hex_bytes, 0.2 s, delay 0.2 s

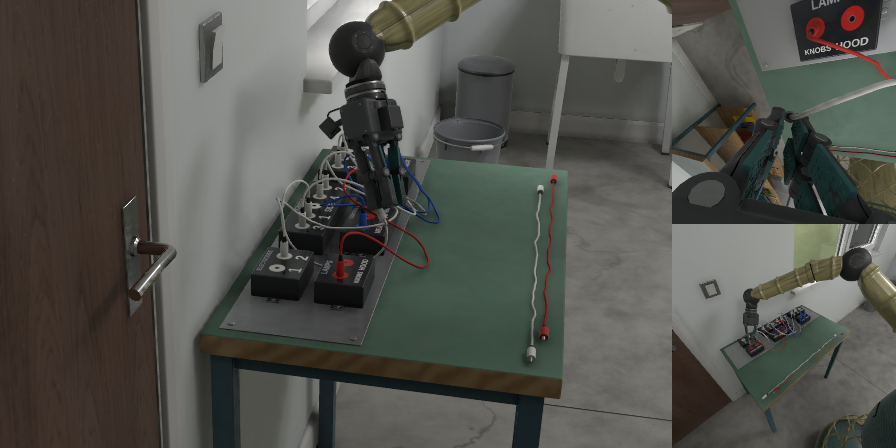R 89 611 1500, 21 86 -47, 67 23 71, 12. Camera 802, 1 40 92, 100 -2 0

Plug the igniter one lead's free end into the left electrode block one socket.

9DC76B79A73D9E1687FFF
